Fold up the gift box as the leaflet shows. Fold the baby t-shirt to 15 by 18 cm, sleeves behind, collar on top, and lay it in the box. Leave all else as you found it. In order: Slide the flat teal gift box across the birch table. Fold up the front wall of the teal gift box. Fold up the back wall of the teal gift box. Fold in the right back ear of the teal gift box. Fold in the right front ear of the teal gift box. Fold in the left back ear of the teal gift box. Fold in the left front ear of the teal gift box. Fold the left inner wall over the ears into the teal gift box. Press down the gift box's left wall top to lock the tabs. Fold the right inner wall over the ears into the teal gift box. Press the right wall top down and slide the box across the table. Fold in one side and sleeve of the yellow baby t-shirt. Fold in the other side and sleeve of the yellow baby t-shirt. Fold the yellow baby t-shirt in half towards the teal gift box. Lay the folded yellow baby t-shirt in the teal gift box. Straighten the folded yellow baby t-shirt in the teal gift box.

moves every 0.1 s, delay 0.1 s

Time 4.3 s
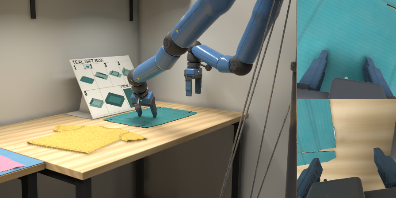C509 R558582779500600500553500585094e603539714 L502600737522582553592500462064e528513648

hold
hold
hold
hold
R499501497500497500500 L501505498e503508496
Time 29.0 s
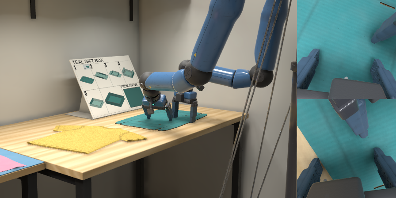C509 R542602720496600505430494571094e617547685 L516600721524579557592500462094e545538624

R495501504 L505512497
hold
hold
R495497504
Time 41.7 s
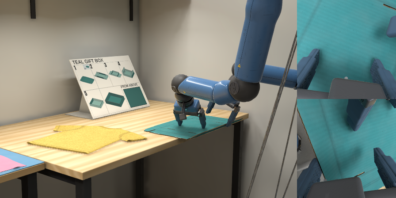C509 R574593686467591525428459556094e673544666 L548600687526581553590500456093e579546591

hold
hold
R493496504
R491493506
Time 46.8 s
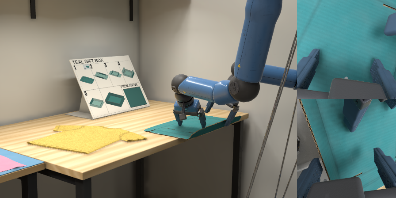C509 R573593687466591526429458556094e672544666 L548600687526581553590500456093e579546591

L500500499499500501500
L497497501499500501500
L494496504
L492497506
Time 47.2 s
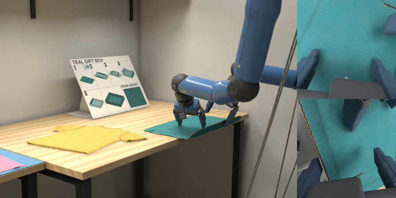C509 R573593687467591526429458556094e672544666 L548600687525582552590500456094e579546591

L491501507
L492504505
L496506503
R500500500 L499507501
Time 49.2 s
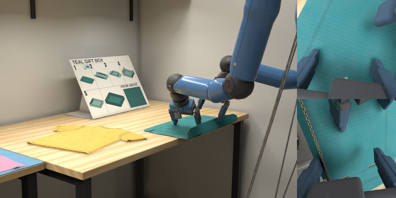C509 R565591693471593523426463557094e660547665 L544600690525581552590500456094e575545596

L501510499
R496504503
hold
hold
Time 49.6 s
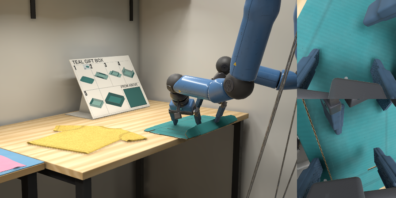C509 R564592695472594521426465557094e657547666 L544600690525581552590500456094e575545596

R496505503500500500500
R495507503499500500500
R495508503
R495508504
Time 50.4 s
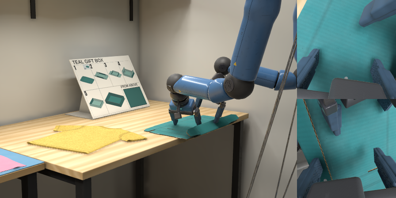C509 R563593695474595520425467558094e655548666 L544600690525581552590500456094e575545596

hold
hold
hold
hold
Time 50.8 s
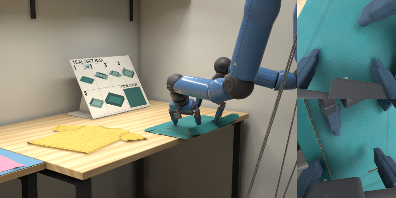C509 R563593695474594520425467558094e655548666 L544600690525581552590500456094e575545596

hold
hold
hold
hold
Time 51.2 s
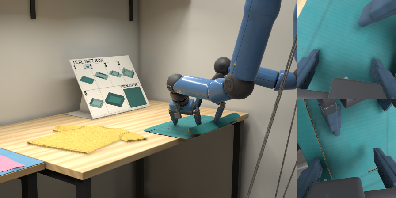C509 R563593695474594520425467558094e655548666 L544600690525581552590500456094e575545596

R499502501
R501498499
R504496497
R506495495
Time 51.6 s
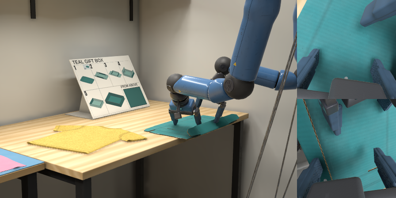C509 R563592695473594520425467558094e656547666 L544600690525581552590500456094e575545596

R508496494
R508498493
R508500493
R508502494
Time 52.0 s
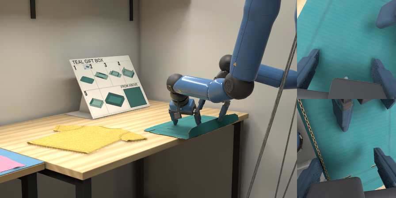C509 R567590692473594521426466557094e660547665 L544600690525581552590500456094e575545595

R507503495
R506504495
hold
hold
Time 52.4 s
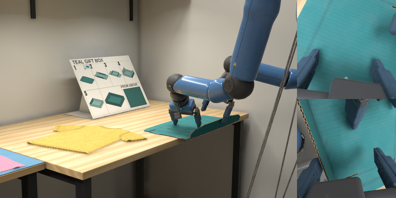C509 R570591689472594521426465557094e665546665 L544600690525581552590500456094e575545595

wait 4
R499501501
hold
R499501501
hold
R499500501
R500495500500500499500 L501507499
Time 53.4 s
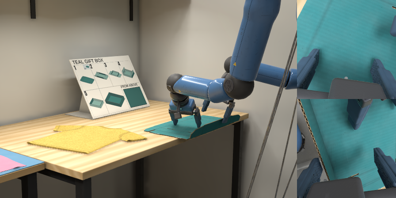C509 R571591689472594521426465557094e665546665 L544600690525581552590500456094e575545595

R502489499499500498500 L501504499
R502486498498500498500 L501500498499499501500
R501486498498500497500 L502496497
R497492501497500496500 L505493495
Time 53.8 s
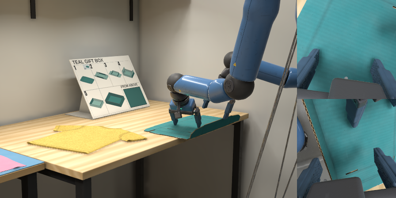C509 R571587688475595519425468558094e664546665 L544600690525582552590500457094e576545595

R493498505495500494500 L508493494
R487502510495500493500 L510496493501500501500
R481502514495500493500 L511499492502500502500
R478502517495500493500 L509500493503500503500
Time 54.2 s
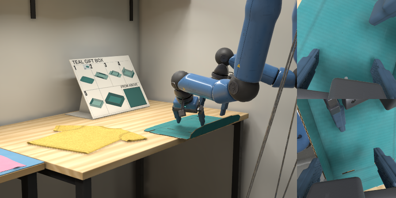C509 R567586691484598512422479560094e654548666 L548597687523582552590502457094e579546591

R476502519495500493500 L508501494503500504500
R476502519494500493500 L506501495502500503500
R477502518495500493500 L505500496502500502500
R478502517495500493500 L503501498
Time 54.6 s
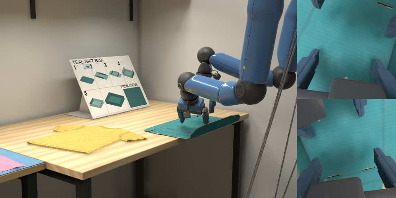C509 R557587700494600504421493561094e636547671 L551598684519581556590508457094e583547586

R479503516494500493500 L501502500
R479503516494500492500 L500503500
R478503517494500492500 L500503500
R479503517494500493500 L500503500
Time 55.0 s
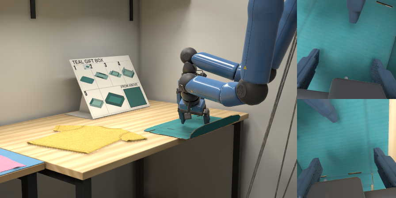C509 R547588707507600495421509561094e618543679 L551598684519581556590508458094e584547584

R480504515495500493500 L500503500
R483505512495500492500 L500503500
R486506510494500493500 L500503500
R491510507495500494500
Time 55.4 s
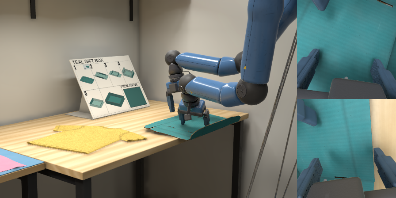C509 R539590713519597486423524559094e602534688 L551599684519580556590508458094e584547585

R495512505496500494500
R497512503497500496500
R498510501498500498500
R500506500499500499500
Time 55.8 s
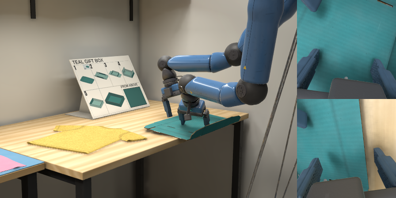C509 R536595715526594480425533557094e593526693 L551599684519580556590508457094e584547585

R500502500
hold
hold
hold
hold
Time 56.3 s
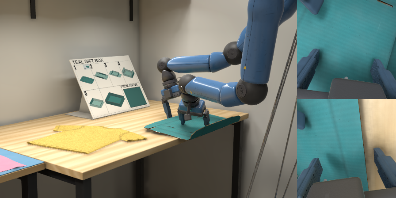C509 R536596715527594479425534557094e591525694 L551599684519580556590508457094e584547585

R500499500
R501499500
hold
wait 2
R501502499
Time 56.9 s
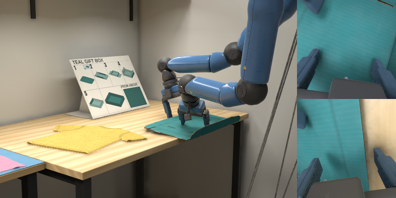C509 R537596715527594479425534557094e592526694 L551599684519580556590508457094e584547585

R504503497
R506503496
R506502495
R505501496
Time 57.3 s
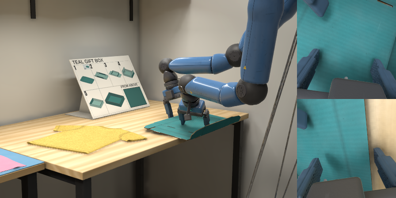C509 R539597713527594479425534557094e594527693 L551599684519580556590508457094e584547585

R503500497
R502500498
hold
hold
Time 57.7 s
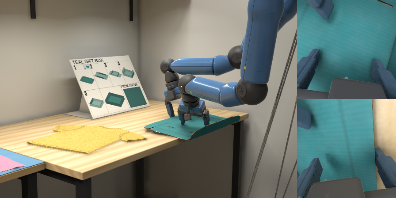C509 R540597712527594479425534557094e596529691 L551599684519580556590508457094e584547585

L500502500499500500500
L500503500498500498500
R501500500 L500503500497500497500
L499503500497500497500
R501499499 L499504500498500498500
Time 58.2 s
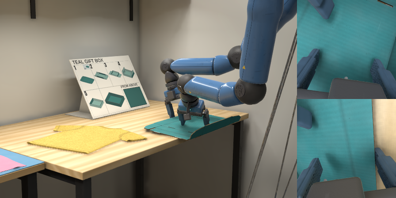C509 R540598712527594479425534557094e596529691 L551600684522581554590504457094e583547586

L499505500498500498500
L498508501
L498511501
R500496499 L498512501
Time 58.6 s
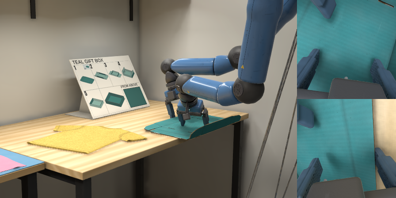C509 R540598712527594479425534558094e596529691 L551600684524582553590502457093e582547588

R501494498501500501500
R502494497501500502500
R503494497501499502500
R504494496501499502500
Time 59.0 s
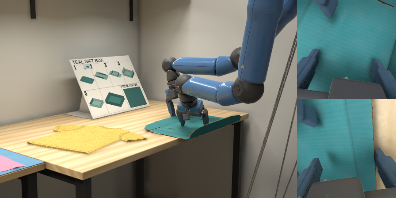C509 R541596712525595481425531558094e598531690 L551600684524581553590501457093e581547588

R504495496501500502500
R502497497501500501500
hold
R500499499
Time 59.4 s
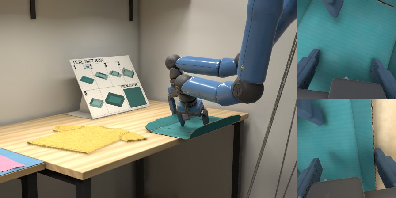C509 R542594711521596484424527559094e602534688 L551600684525581553590500457093e581547588

hold
hold
R503498497500500502500
R506497494501500503500
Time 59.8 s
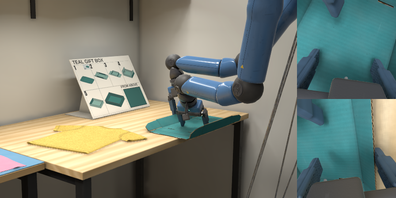C509 R542594711522596484424527559094e602534688 L551600684525581553590500457093e581547588

R508497493502499503500
R509497492502499503500
R510499492502500503500
R510501492502500502500
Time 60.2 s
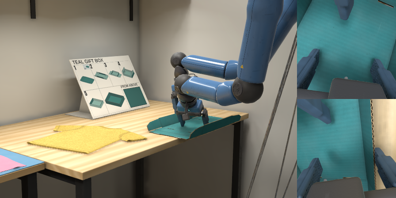C509 R545592708516598488422520560094e609539684 L551600684525581552590500457094e581547588

R509502492501499501500
R509504492500499501500
R509505493
R509506493
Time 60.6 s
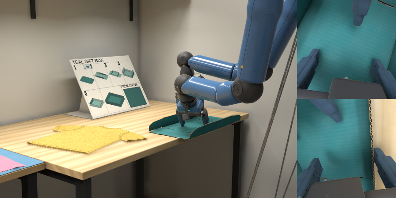C509 R549592705511599491422514560094e616542680 L551600684525581552590500457094e581547588

R507507494498500497500
R507508494
R506508495497500497500
R504508497497500496500
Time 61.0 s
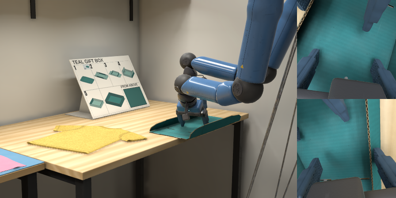C509 R552593703512599491422515561094e618543679 L551600684525581552590500457094e581547588

R502506498
R502505499498499498500
hold
hold
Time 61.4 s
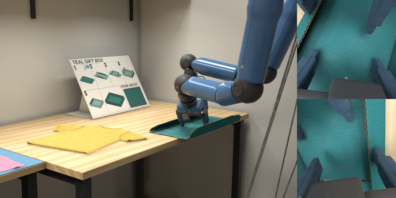C509 R553594702513599490422517560094e618543679 L551600684525581552590500457094e581547588

hold
hold
hold
hold
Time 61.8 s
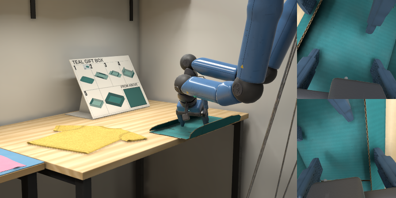C509 R553594702513599490422517560094e618543679 L551600684525581552590500457094e581547588

hold
hold
hold
hold
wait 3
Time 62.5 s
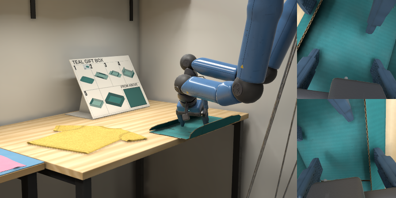C509 R553594702513599490422517560094e618543679 L551600684525581552590500457094e581547588

hold
hold
hold
hold
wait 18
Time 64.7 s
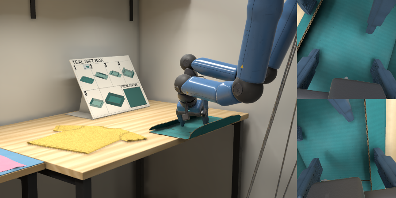C509 R553594702513599489422517560094e618543679 L551600684525581552590500457094e581547588

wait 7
R499502501499500499500
R496499503500500500500
R493497505
R492496506
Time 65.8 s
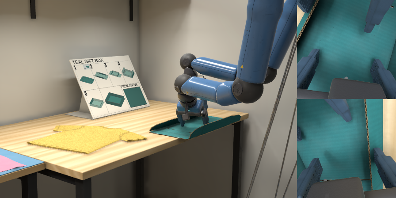C509 R552593703512599490422516560094e618543679 L551600684525581552590500457094e581547588

R491497508
R490499508
R489501509
R489503508
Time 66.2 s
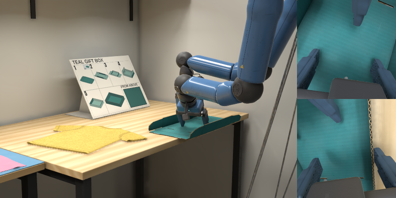C509 R548592706513599490422517560094e614541681 L551600684525581552590500457094e581547588

R489504508
R491505508
R494504505
hold
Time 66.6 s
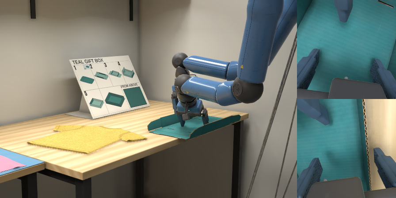C509 R544593709513599489422517560094e610539684 L551600684525581552590500457094e581547588

hold
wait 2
R498502502
R497503503
hold
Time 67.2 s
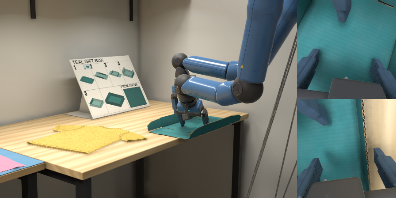C509 R544594709513599490422517560094e609539684 L551600684525581552590500457094e581547588

hold
hold
R501502504
R505503508501500501500
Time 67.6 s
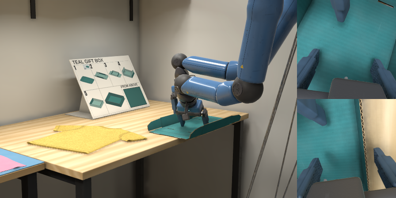C509 R544594709513599490422517560094e609538684 L551600684525581552590500457094e581547588

R508504512
R511505515501501502500
R512505518502501503500
R514505520503500503500
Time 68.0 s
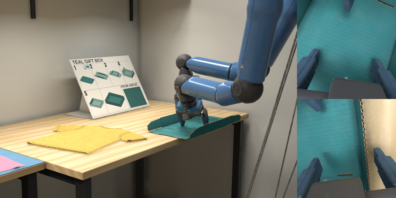C509 R548595715510599492422513561094e613540684 L551600684525581552590500457094e581547588

R514505521502500503500
R514506521502501503500
R514506522503501502500
R515505523503500502500
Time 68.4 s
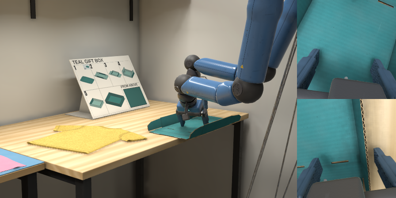C509 R555597724505600495422507562094e619542684 L551600684525581552590500457094e581547589

R514504522502500503500
R514504521502500503500
R514504520502500502500
R516503518502500501500
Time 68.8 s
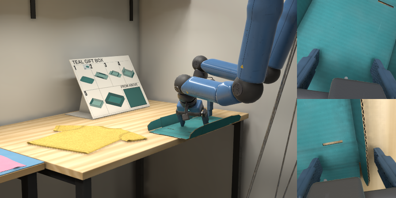C509 R562598733501600499422501562094e624544685 L551600684525581552590500457094e581547588

R519502513
R522501506
R521501495
R518501485500500500500
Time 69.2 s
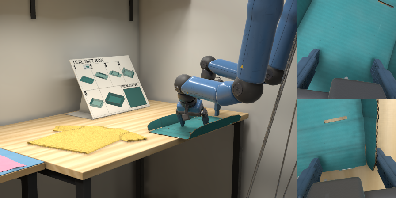C509 R571599737500600500422500562094e629545684 L551600685525581552590500457094e581547588

R513502480
R507502478
R500502477
R493502476
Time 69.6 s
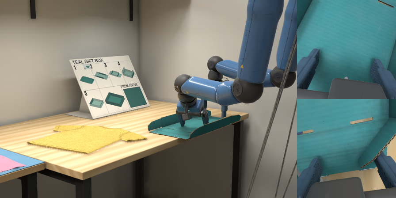C509 R577598728499600501422499562094e636547676 L551600685525581552590500457094e581547589

R488503477
R485502479
R485502482
R486502485
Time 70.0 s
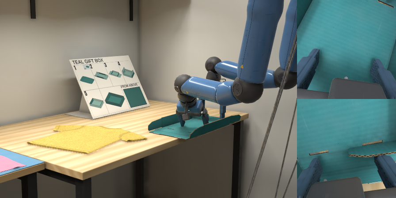C509 R572599717499600501422499562094e638548673 L551600685525581552590500457094e581547589

R489501489
R492501493
R495501497
hold
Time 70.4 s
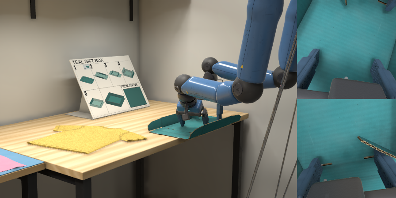C509 R569599713500600501422500562094e637547673 L551600685525581552590500457094e581547589

hold
hold
hold
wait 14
R502501506
